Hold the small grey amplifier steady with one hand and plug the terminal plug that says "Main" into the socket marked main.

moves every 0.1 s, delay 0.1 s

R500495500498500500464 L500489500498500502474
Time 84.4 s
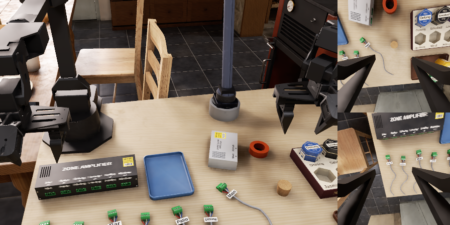C535 R439606357500600501600500509066 L571606380501600501600499509066

R515498510499500496500 L495494501499508503500
R537502525500500491500 L487502501501521505500
R559506540501500486500 L480508502502532508500
R571507549501500483500 L476512503502538509500
R574508552502500482500 L475511503502540510500
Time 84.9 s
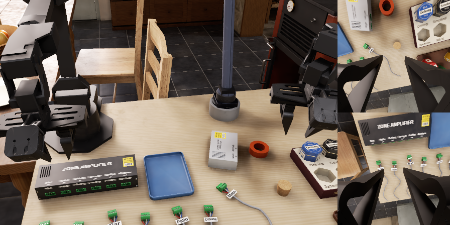C535 R450609363508600504599492508031 L568609380498600504599502486040

R574510553503499482500 L475510503501541511500
R574510553503499481500 L475509503500541512500
R574511553503499481500 L476509503499540512500
R573513552504500482500 L476508503499540513500
R572517550505500483500 L476508504498539513500
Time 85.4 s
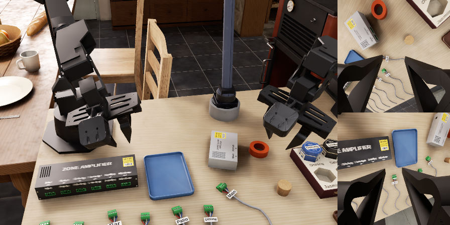C535 R479616383531595511595469506030 L560615382490599510575515436040

R569518549506500484500 L475508503498539514500
R567518547506500484500 L475508503497539515500
R564520545506500485500 L475508503496539515500
R561522543505500486500 L475508503495539516500
R556525540504500487500 L475509503495539516500
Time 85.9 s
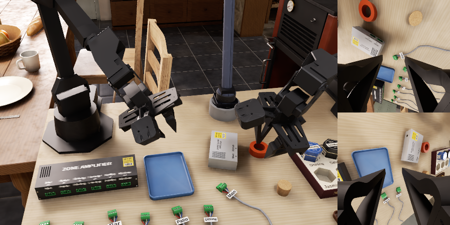C535 R505623400550585518586449503030 L552622383481597517527522406040

R550530537504500488500 L475510503494539517500
R545534533504500489500 L475511503494538517500
R540538529504500491500 L476512503493538518500
R530533522503501494500 L476514503492537518500
R518522514 L475517503491537519500
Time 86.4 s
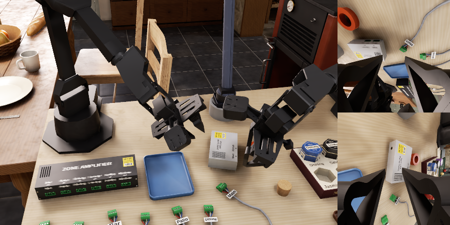C535 R524635413562575522577436502030 L544629384473593524470515406040

L476527504491536519500
R503504503501501499500 L477538505492536519500
L482537505494528515500
L489527504496517509500
hold
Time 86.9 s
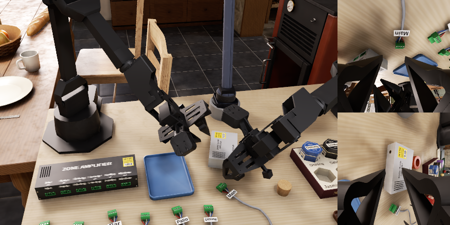C535 R527639416563574523576435500030 L537643386465589530429495430040

hold
L497496502500501502500
hold
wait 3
L494501496500495500494
L490507491501491499500
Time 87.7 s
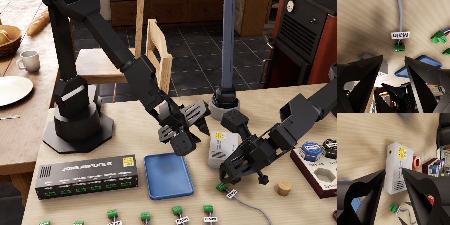C535 R527639416563574523576435500030 L536645386464588530427493432040

L490513491
L492515494500495501500
L495510497
hold
hold
